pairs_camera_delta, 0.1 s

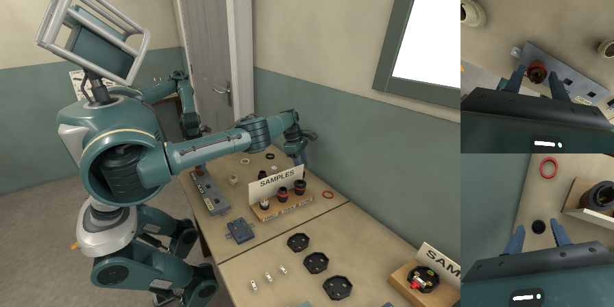R 291 52 891, 36 88 32, -57 47 -67, 52. L -132 51 948, 8 84 53, 66 35 -66, 50. Base. Camera 598, -8 -85 -53

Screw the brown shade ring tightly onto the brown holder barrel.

R: position x=+0 y=+0 z=+0 | L: position x=+0 y=-1 z=-1 rotation rx=+0.0 ry=+0.0 rz=+0.1 | base forward=+0 left=+0 turn_left=+0.0
